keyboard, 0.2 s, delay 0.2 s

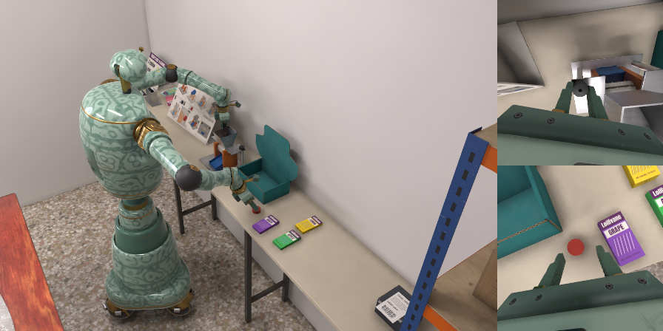R 20 1283 1472, 45 87 19, 40 -1 -92, 59. L -127 1201 1953, 1 100 -1, 24 -2 -97, 27. Base. Camera 1344, 0 59 81, 100 0 0

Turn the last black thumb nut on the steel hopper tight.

L> e13 x13
